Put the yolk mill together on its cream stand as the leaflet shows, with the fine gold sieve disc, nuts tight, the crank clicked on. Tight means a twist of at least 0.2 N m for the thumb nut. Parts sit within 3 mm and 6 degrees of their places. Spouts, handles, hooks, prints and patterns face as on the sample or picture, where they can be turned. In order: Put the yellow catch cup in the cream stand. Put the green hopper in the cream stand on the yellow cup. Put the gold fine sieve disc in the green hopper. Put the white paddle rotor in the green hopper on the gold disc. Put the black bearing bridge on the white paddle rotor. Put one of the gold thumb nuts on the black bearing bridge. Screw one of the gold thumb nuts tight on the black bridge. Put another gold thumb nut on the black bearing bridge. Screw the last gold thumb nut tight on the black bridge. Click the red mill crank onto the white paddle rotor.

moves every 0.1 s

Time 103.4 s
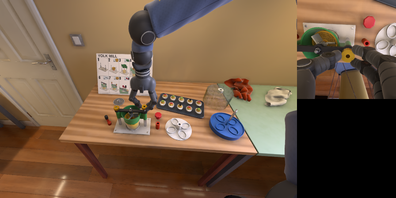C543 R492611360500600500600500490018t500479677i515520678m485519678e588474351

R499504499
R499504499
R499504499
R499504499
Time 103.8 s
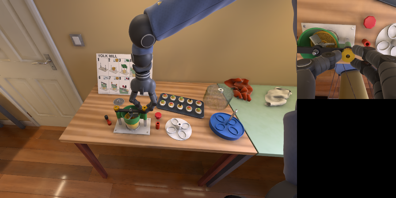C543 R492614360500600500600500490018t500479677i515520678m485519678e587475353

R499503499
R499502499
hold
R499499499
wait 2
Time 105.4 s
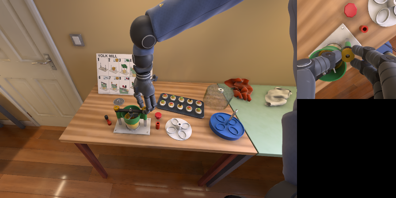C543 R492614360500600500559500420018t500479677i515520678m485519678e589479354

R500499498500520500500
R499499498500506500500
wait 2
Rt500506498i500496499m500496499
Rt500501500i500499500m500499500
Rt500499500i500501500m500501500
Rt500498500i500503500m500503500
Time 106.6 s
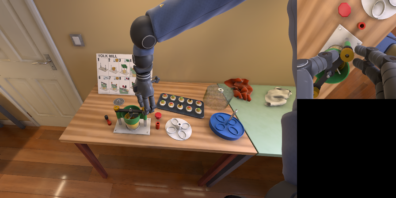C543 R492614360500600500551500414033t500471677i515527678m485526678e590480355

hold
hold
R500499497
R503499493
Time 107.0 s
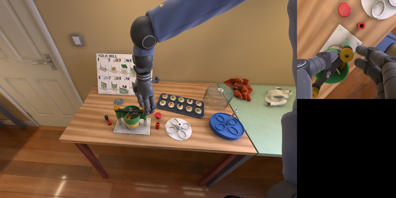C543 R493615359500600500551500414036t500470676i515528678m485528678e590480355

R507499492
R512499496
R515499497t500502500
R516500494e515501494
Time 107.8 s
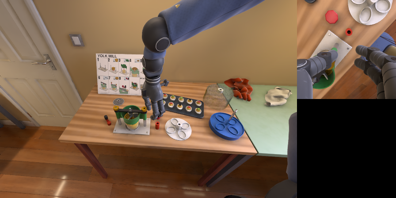C543 R502615352500600500550500413033t500473676i515528678m485528678e598480351

R489499482t500504499
R485499486t500499500
R484500492t500497500
R483500497t500496501
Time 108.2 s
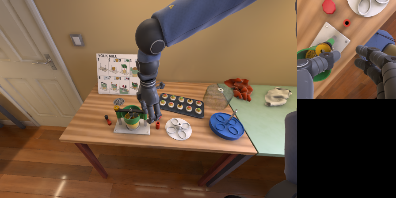C543 R497615348501600500550500414029t500476675i515528678m485528678e593479353

R484499502t500494501e488500504
R485499508t500493502e490500504
R489499513t500491502e494503504
R495500516t500490502e501505503
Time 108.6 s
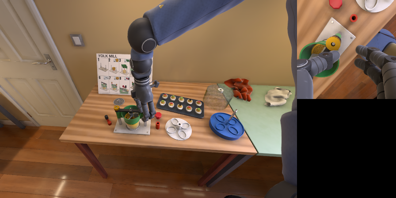C542 R491614352500600500551499414033t500472676i515528678m485528678e588479355

R502500517t500491502e506505501
R508500516t500495501e511504500
R512500511e514504499
R514499506t500501500e517504497
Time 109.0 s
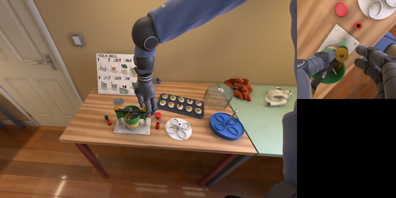C543 R495615357500600499551499414041t500464677i515528678m485528678e591480354

R515499501t500502500e517503496
R514499495t500504500
R512499490t500505499
R509499485t500507499
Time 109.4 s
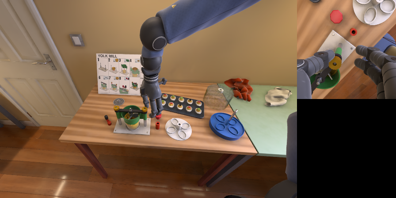C543 R501615356500600500550500413042t500464678i515528678m485528678e597480352

R504499481t500509498
R496498480t500509498
R489498481
R484498485
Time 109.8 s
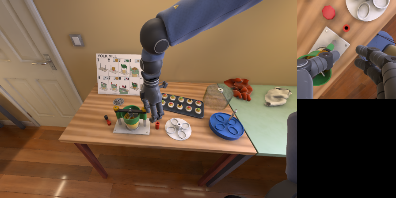C543 R500615349500600500550500413031t500475675i515528678m485528678e596480352

R483499491t500498501e487498504
R482500497t500497501e486499505
R484500503t500496501e488501505
R486500508t500494501e491503505
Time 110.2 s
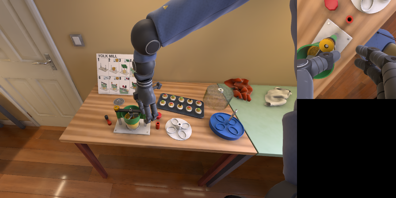C543 R493615349501600500551499414029t500476675i515528678m485528678e589478354

R490499513t500493502e496504504
R495499516t500491503e501505503
R502499518t500491502e506504501
R508500516t500494501
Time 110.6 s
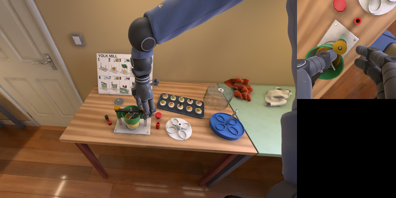C543 R492615355500600500551499414039t500467677i515528678m485528678e588479355

R512500511
R515500506
R515499501t500502500
R514498495t500503500
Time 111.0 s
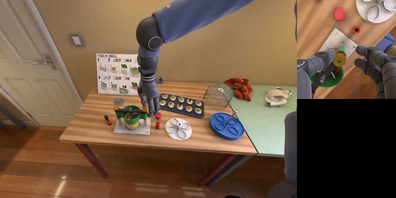C543 R498615358500600500551500414041t500464678i515528678m485528678e594480354

R512498490t500505499
R509499485t500506499e510499495
R504499481t500508498e505498497
R497498479t500509498e499499500
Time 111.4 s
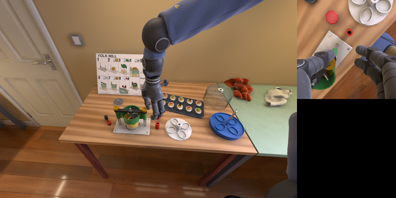C543 R502615352500600500549500413040t500465678i515528678m485528678e598480351

R489498480t500510498e493499502
R483499482t500510498e489500504
R476499483t500512497e485501506
R470499487t500511497e483502508
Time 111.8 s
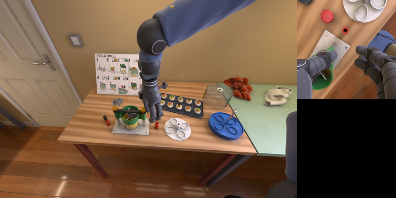C543 R499615349502600501544500410034t500472676i515528678m485528678e591478351

R467498493
R497499498500500500500t500504499m500499500 B500500500
R510500502501502498500t500495502
Rt500494503
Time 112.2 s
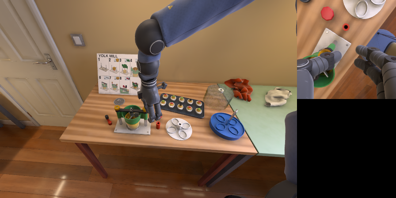C542 R500615350503600502542500409027t500479674i515528678m485528678e593478353

Rt500493502
Rt500492503
Rt500491502
R499495497t500491502m500501500
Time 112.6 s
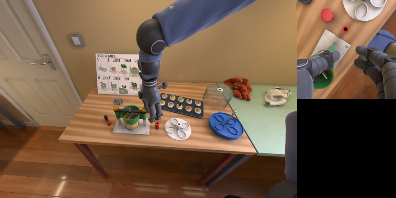C543 R500615350503600501543500410030t500475676i515528678m485528678e593478353

R502490495t500490502
R501484496500497500500t500491502
R498481500500494500500t500495501e506490491
R491485508500490500500t500502500e499493495
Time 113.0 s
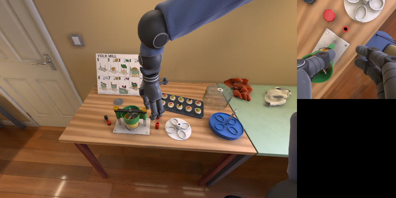C543 R500609350502600502549500413040t500466678i515528678m485528678e596475350

R484493515499486500500t500504499e493499502
R481499519499483501500e490504506
R482500520499483501500
R486505514499486501500
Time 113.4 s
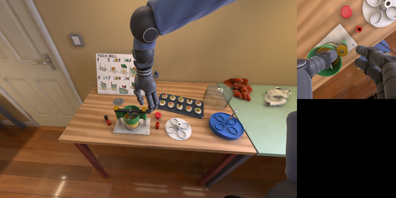C543 R493608358501600500568499427036t500469677i515528678m485528678e591475351

R492512507500491501500t500501500
R496515502501495501500
R499513500
R499508499
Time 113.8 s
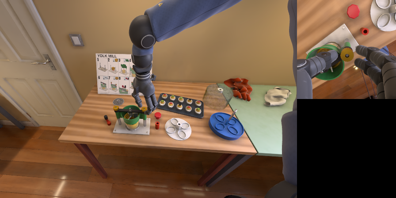C543 R492615360500600500573500431036t500470677i515528678m485529678e589479354

R499503498
hold
hold
Rt500502500i500498500m500498500
R499498498t500505500i500495500m500495500
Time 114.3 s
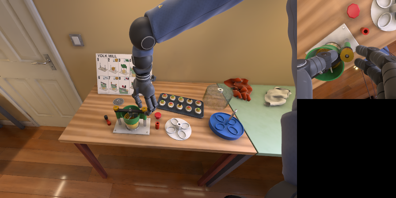C543 R492615360500600500573500431035t500470677i515528678m485528678e589480355

Rt500505500i500495500m500495500
R499498499t500505500i500495500m500495500
Rt500505500i500495500m500495500
Rt500505500i500495500m500495500
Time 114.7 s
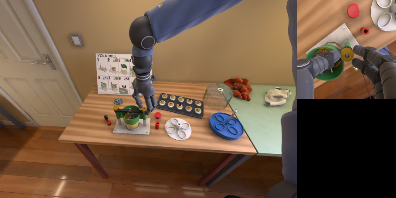C543 R492615360500600500573500431023t500476677i515522678m485522678e589479355

Rt500500499i500495500m500495500
Rt500499500i500499500m500495500
Rt500507498i500496499m500496499
R499499499500501500500t500519493i500488495m500489495
R499499499500507500500t500525490i500483493m500485493
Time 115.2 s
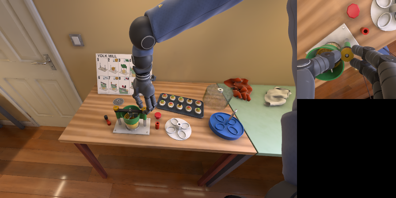C543 R492615360500600500572500431018t500478677i515519678m485518678e589479355

R500499498500514500500t500523490m500485493e503502501
R500498498500521500500m500484494
R500498498500526500500t500525489i500482493m500482493
R500498499500530500500t500528487i500480492m500480492e504506502
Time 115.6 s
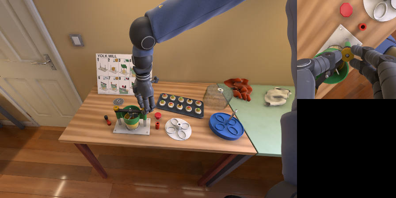C543 R492615360500600500551500414016t500479676i515517677m485517677e590481355

R499499499500500500500t500530485i500479491m500479491
Rm500477490
hold
R499499498
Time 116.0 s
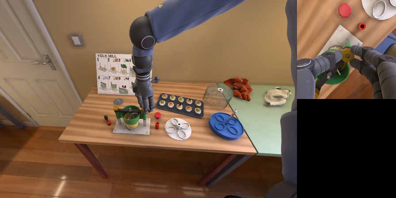C543 R492615360500600500551500414015t500479676i515517677m485518678e589481356

hold
Rt500528487i500480492m500479491
Rt500514494i500490496m500489496
R499498498t500499500i500500501m500500501
R499497498t500498500i500501500m500501500
Rt500498500i500503500m500503500
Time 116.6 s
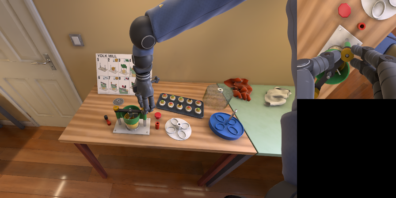C543 R492615360500600500551500414020t500476677i515518678m485519678e590481355

Rt500498499i500504499m500504499
R499497498t500495500i500508500m500507500
R499491499i500508500m500507500
R499484499500502500500t500498500i500505500m500504500
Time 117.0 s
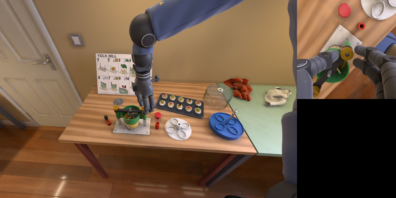C543 R492612360500600500550500414032t500472676i515526678m485526678e590480355

R494476499500506500500i500501500
R487469499500512500500e495485491
R478468500500517499500
R470472501500519499500
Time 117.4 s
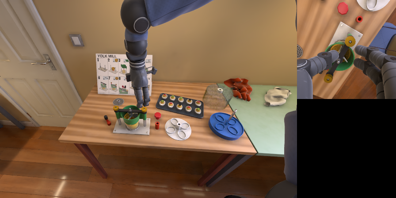C543 R485600360500600500532500405032t500472676i515526678m485526678e587474352

R464480502500519500500
R461486503500519500500e469497506
R459494503500519500500e464500508
R458500502500519500500e463505510
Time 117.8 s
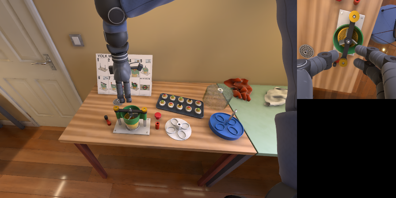C543 R469596362501600500505500400032t500472676i515526678m485526678e573472353

R459507501500519500500e464511513
R460512502500519501500e464514514
R462517502501519501500
R465522501501519501500
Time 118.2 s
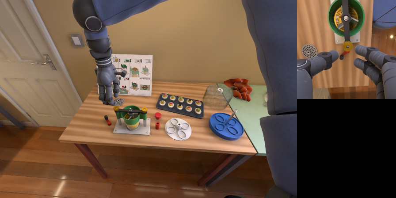C543 R453602364501600500476500403032t500472676i515526678m485526678e557476359

R469526500500519500500
R472529500500518500500
R476533499501518501500
R481536498501519501500e480529514
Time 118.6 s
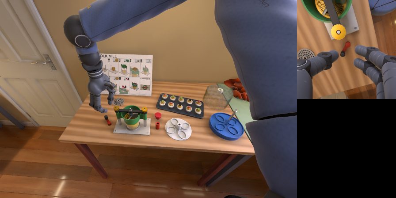C543 R443614364501600499453500412032t500472676i515526678m485526678e544488365

R487536498500518501500e484529513
R491533498500516500500
R494528498501514500500
R497523497501511501500
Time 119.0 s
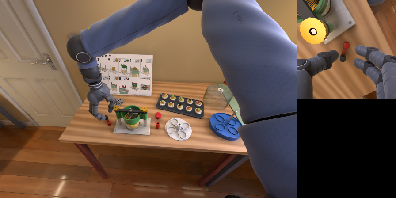C543 R439630364501600500431500427032t500472676i515526678m485526678e537498370

R498515497500507501500
hold
hold
R499499499501500500500
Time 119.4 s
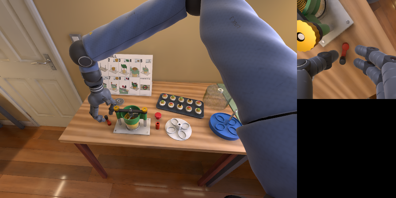C543 R438632363500600499428500430032t500472676i515526678m485526678e537502371

hold
R500501499t500499500
R500509500t500502500i500498500m500498500
R500518501500501500500
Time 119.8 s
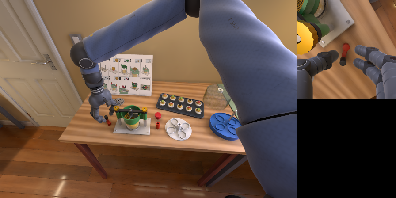C543 R439635364500600500428500430030t500473676i515526678m485526678e537503372

R499524501e494516505
R499525501501501500500t500499500i500501500m500501500
R500523500t500503499i500497499m500497499
R500520500t500499500i500500501m500500501
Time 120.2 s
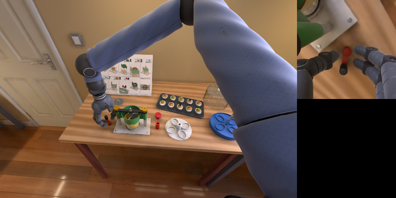C543 R439646365500600500427500431027t500475676i515524677m485524677e535510374

R500515500500500500500t500503500i500497500m500497500
R500511500t500506499i500495499m500495499
R499505500t500499501i500501500m500501500
Rt500497501
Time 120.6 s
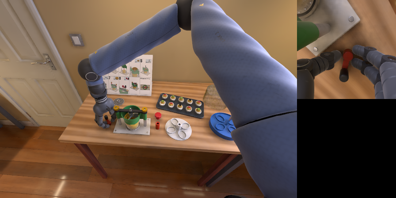C543 R439650365500600500427500431023t500476676i515522678m485522678e534514375

hold
hold
Rt500505500i500495500m500495500
Rt500505500i500495500m500495500
Rt500505500i500495500m500495500
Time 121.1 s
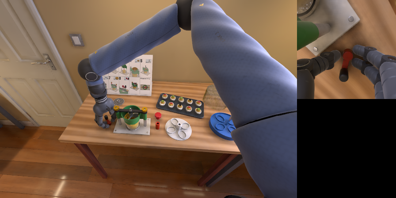C543 R439650365500600500427500431021t500478677i515521678m485521678e534514375

Rt500505500i500495500m500495500
Rt500505500i500495500m500495500
Rt500505500i500495500m500495500
Rt500499500i500500499m500495500
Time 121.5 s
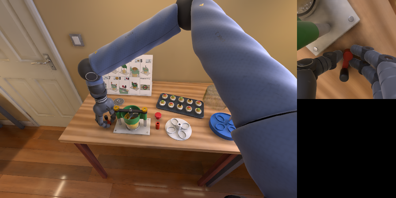C543 R439650365500600500427500431012t500482677i515517679m485516678e534514375

Rt500503499i500498499m500498499
Rt500507497i500495498m500496498
Rt500509497i500494498
R500498499m500496498
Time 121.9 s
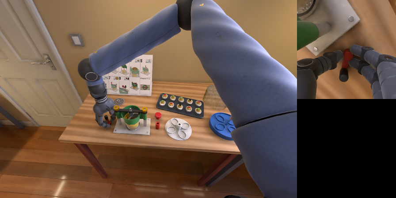C543 R439650365500600500427500431011t500483677i515517678m485516678e534514375

R500493499m500495498
R499485499
R497476499e501484495
R495467499e502479493
